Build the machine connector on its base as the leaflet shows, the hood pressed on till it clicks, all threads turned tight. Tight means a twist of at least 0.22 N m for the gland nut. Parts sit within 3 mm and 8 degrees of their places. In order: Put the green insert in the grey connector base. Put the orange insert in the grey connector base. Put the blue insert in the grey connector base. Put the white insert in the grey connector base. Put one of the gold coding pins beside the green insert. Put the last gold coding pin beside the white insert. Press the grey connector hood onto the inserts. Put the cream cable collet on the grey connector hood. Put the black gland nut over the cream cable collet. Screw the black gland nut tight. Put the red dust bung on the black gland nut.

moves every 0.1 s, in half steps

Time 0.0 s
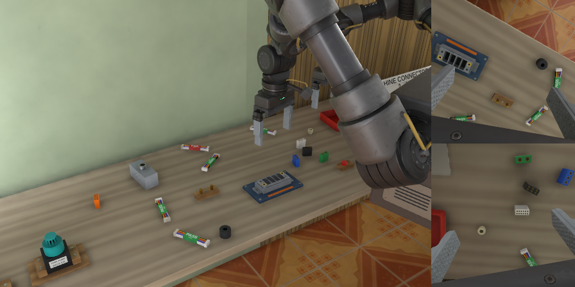C530 R594661600500600500429500429110e652571594 L536638501500600500429500429110e532528450

hold
R500494500 L500494500
R500480500e500480500 L500480500e501482499
R500462500e500464500 L500462500e500464497
R501450499e500452500 L501450499e500452497
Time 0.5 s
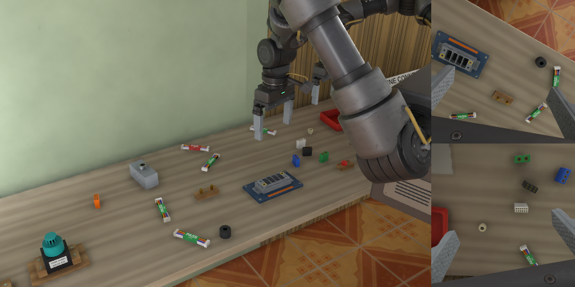C530 R594656600500600500429500429110e652568594 L536633501500600500429500429110e532525449

R501450499e500454500 L500452497e500454497
R500460500e499458501 L499460499e499458501
R500476500e499472501 L500476500e497470506
hold
R500500500 L500500500
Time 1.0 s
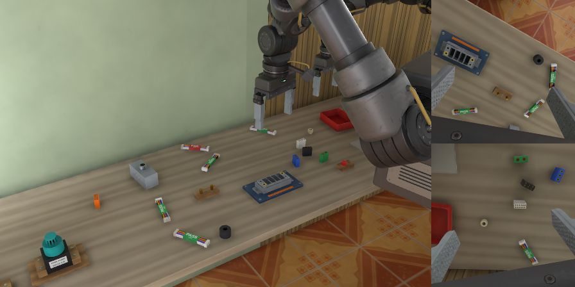C530 R594650600500600500429500429110e652560594 L536627501500600500429500429110e532516450

hold
hold
hold
L493506496500492500500e482510498
L483514491500482500500e459524492
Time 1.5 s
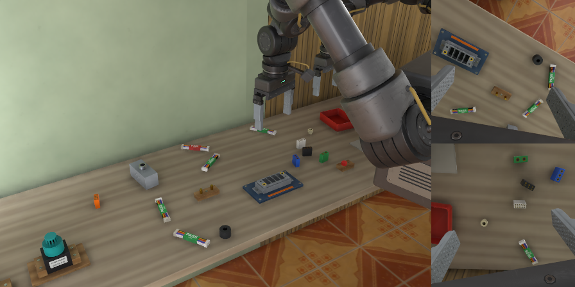C530 R594649600500600500429500429110e652560594 L536627500500600500432500427110e531517449

L466530482500464500500e428546486
L450542476500448500500e407566478
L430552465500432500500e388588464
L416556459500424500500e385604450
L409558454500420500500e392614440
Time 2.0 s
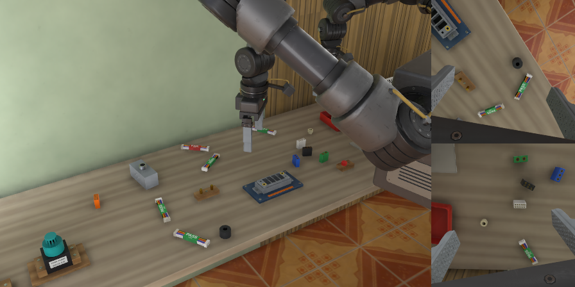C530 R594650600500600500429500429110e652560594 L520639493500600500476500403110e508534442

L406558451500418500500e412604437
L406558451499418501500e431594436
L406556451500418503500
L406558451500418503500
L408556453501420501500
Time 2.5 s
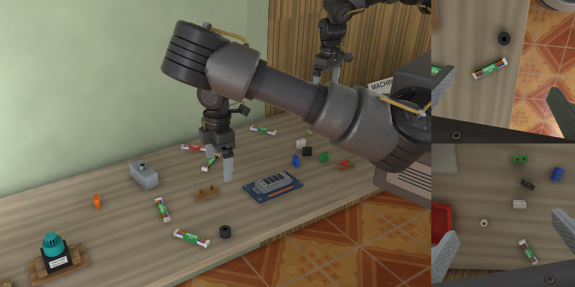C530 R594650600500600500429500429110e652560594 L497653481500600500545500410110e492556427

L406558451500418500500e471568450
L405558453500418500500e476566451
L405558453499418501500e481562460
L405558453499420501500e487552466
L408556453499420501500e489548474
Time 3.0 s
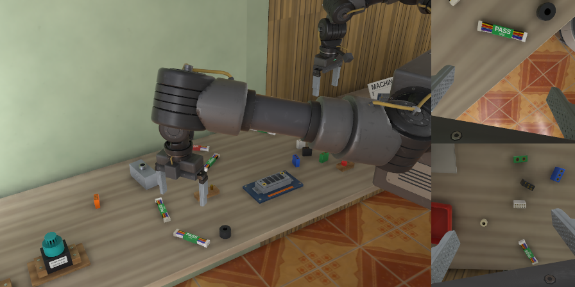C530 R594650600500600500429500429110e652560594 L474667469501600499592499460110e486571416

L408556453501418501500e492546480
L408558453501418501500
L408558456501420501500
L422552464500428503500
L438548473500438503500
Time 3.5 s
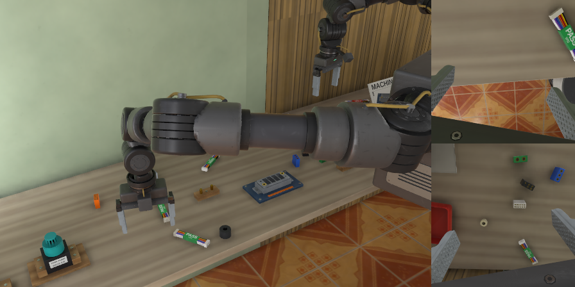C530 R594649600500600500429500429110e652560594 L452681458501600500596500526110e485583414

L458536482500454503500
L473522490501470501500
hold
L497502500500496500500
hold
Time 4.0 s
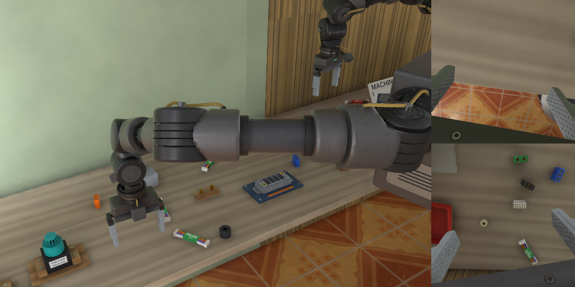C530 R594649600500600500429500429110e652560594 L448685456500600500590500544110e484588415

hold
L500500500
B503500499
B513500494
B527500488
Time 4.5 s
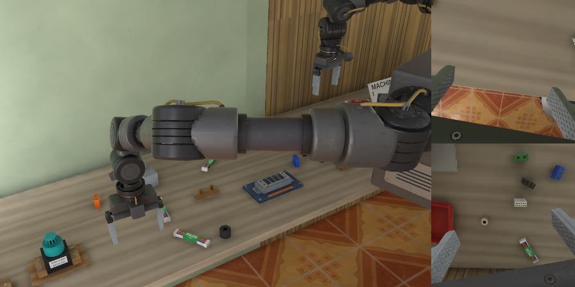C530 R594649602500600500429500430110e651560595 L446685459500600500590500543110e483588418

B541499482
B551499478
L497504509 B559499475
R500502503 B562499475
B561499474
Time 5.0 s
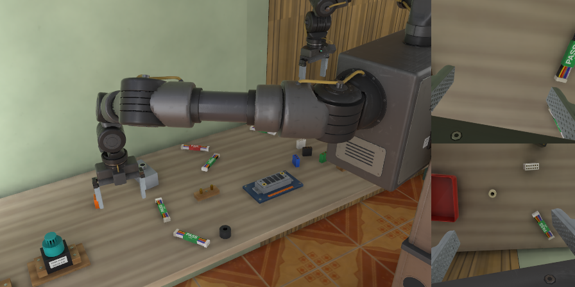C530 R587650627500600500423500436110e645560613 L428686497500600500594500535110e463588449

B556499476
B548499479
B536499484
L502496494 B523499490
hold
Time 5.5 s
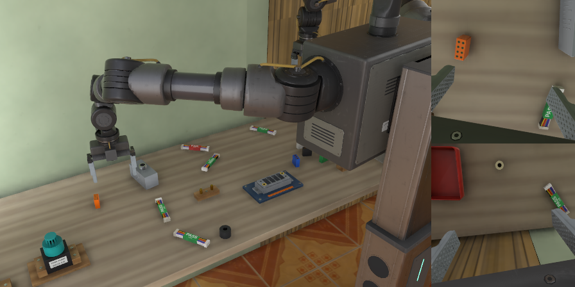C530 R584650644500600499419500441110e641560628 L418686524500600499596500529110e448588478

hold
hold
R500498497
hold
hold
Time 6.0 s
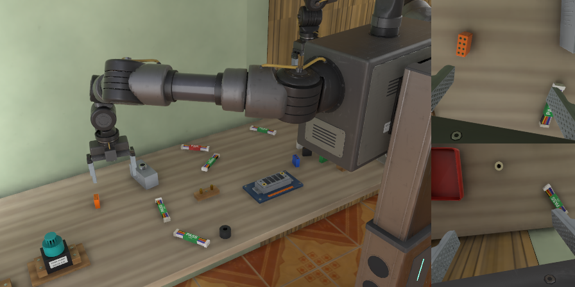C530 R584650643500600500419500441110e640560628 L418686523500600500596500529110e448588477

hold
hold
R503498492500492500500 L500498497500492500500 B500500500
R501500488500482500460 L494500498500482500460
R503506480500464500460 L487502500500464500460
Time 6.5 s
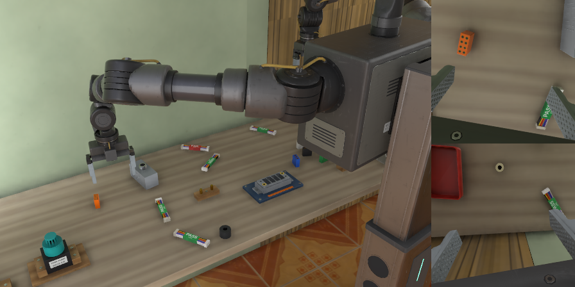C530 R584650642500600500424500435097e641560628 L417685523500600500593500537110e448588478

R505512471500448500460 L480502500500448500460
R509522456500434500462 L476506499500434500460
R509530446500424500500e503500500 L470510497500424500462
R509536442500418500500 L468516496500418500500
R508538440500418500500 L465516496500418500500
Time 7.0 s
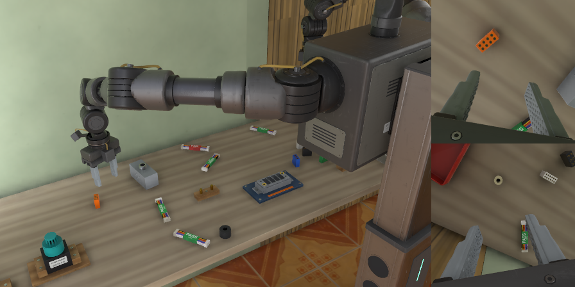C530 R586656630500600500475500403052e642560628 L410688522501600500555500583052e449594481

R509540439500420500500 L464518498499420502500
R509542439500420500500 L467518497499420502500
R511542440500418500500e485512503 L468520498499420502500
R511540440498418499500e487522507 L471520498500424500500
R509540439498418499500e487534510 L477520497500438500500
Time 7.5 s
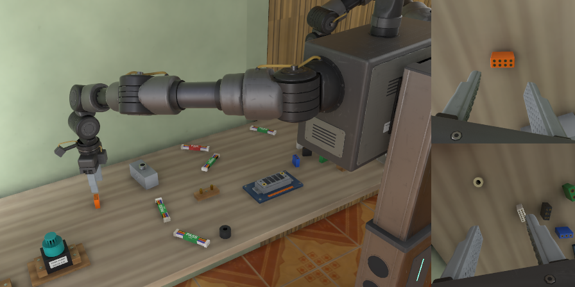C530 R589666615500600500543500410052e639564630 L402693522501600500491500600052e452602491

R509540439500418500500 L484520498500452500500
R511540440500418500500 L490516500499472502500
R512540439500418500500 L494514501499486502500
R510542437500418500500 L497510498
R509542439500418500500 L498506499
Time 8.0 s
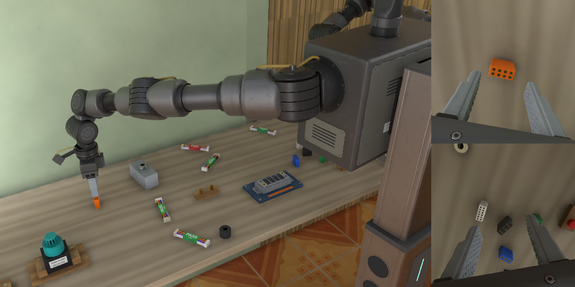C530 R591677600500600501591500459052e632573631 L401696521500600500474500596052e456609500

R508540440500418500500e454532497
R509540439500420500500
R509540439500418500500 L500500500
R509540442500420500500
R510540447500422500500
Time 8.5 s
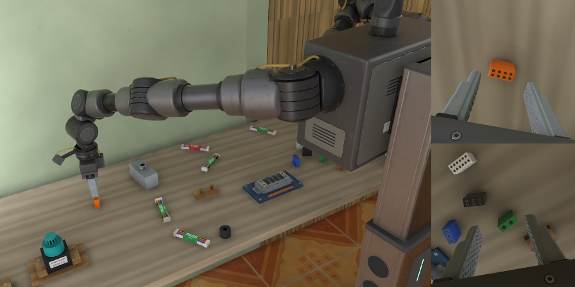C530 R593687586500600501596500527052e620583630 L400696521500600500474500597052e457609500

R508540453500430500500e456548489
R505540464500444500500e462542491
R504536475500460500500
R501528488500478500500
R502522497
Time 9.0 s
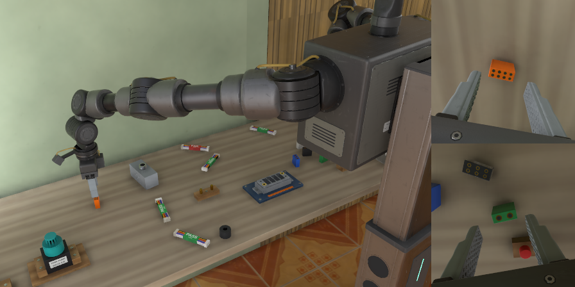C530 R594695579500600500580500560052e613593628 L400696521500600500474500597052e457609500

R500512500500498500500
hold
hold
hold
R503508500
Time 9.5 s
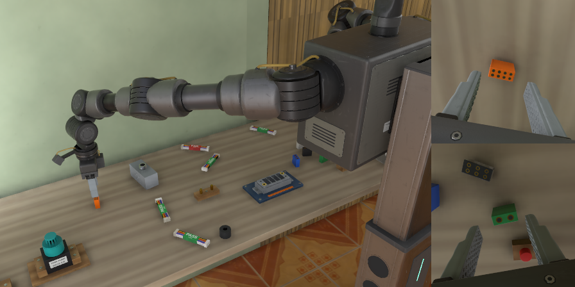C530 R594696579500600500580500561052e613595628 L400696521500600500474500597052e457609500

R504518501e516532505
R504532501e524552505
R502540501e520556500
R502536501500500500500
R500526500500500500460
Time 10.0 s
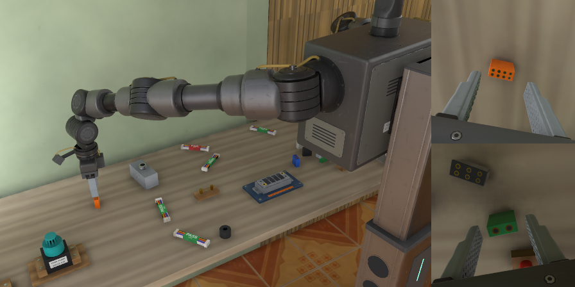C530 R595704579500600500580500561052e616604628 L401696522500600500474500597052e457609500

R498514499500500500460
R498506499500500500460
R500502500500500500461
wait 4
R500500500
R500492500
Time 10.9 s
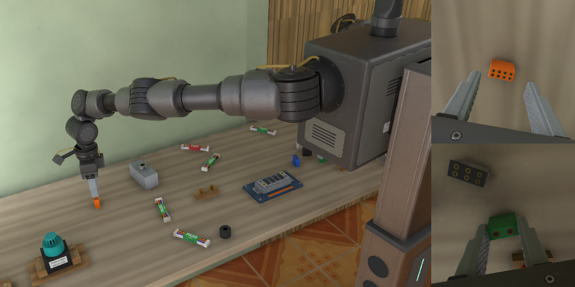C530 R594705579500600500580500560033e617606628 L401696521500600500474500597052e457609500

R497480498500496500500
R484458488500486500500
R467442474500472500500
R444440457500454500500
R423450443500440500500
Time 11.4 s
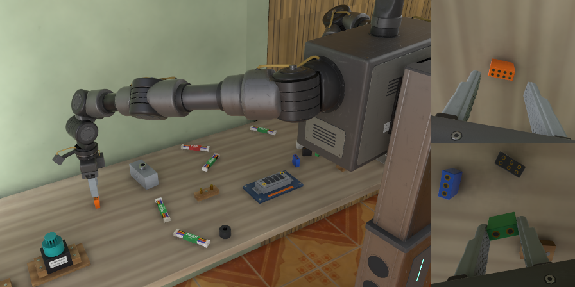C530 R587694573500600500564500577033e607598625 L401696522500600500474500597052e457609500

R405468430500430500500e383468433
R393486420500426500500e380482423
R388496416500426500500e387494411
R386500415500426500500e400500410
R385498417499426502500e411498406
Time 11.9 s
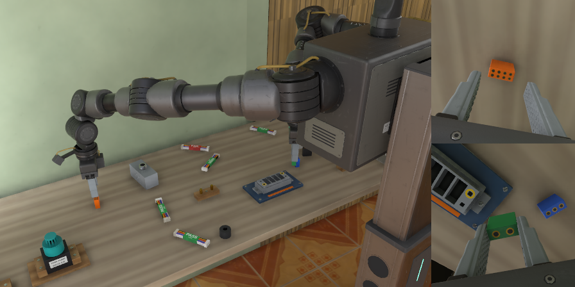C530 R560691554501600500506500600033e580593606 L400696522500600500474500597052e457609500

R391500419499426502500e421494406
R404500428499430502500
R416500438499434502500
R439506455500450500500e465512443
R460514470502466501500e481530465
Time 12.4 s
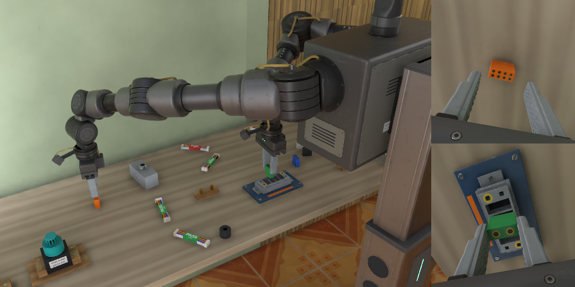C530 R539692538501600500455500589033e564593586 L400696521500600500474500597052e457609500

R481518485500482503500e492532484
R494516495499492502500
R500508503
hold
hold
hold
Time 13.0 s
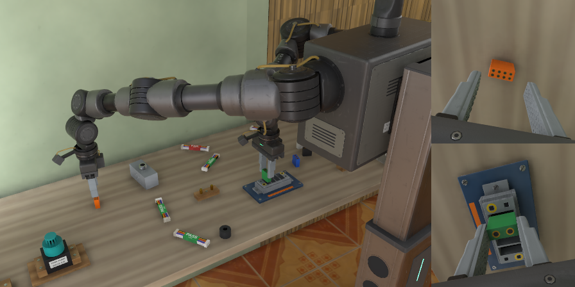C530 R538695537500600500450500587033e564597584 L400696521500600500474500597052e457609500

R501502498
R501506498
R504510498
R503510500
R500510500
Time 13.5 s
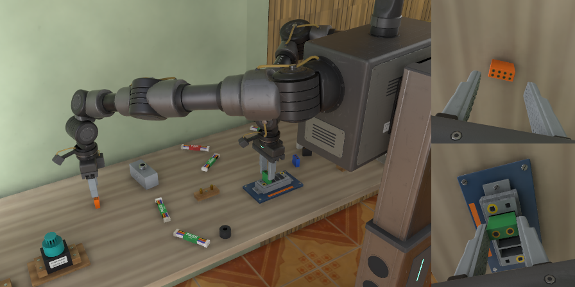C530 R538697537500600500450500587033e563599584 L400696521500600500474500597052e457609500

R500512500
R500514500
R500512500
R500512500
R502512501e501518498
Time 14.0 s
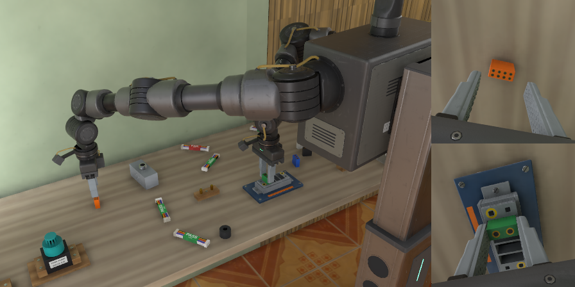C530 R538699537500600500450500587033e563601584 L400696521500600500474500597052e457609500

R502510501e506526505
R500506500e506526505
R500504500500500500511e505518504
R500500500e500500500
hold
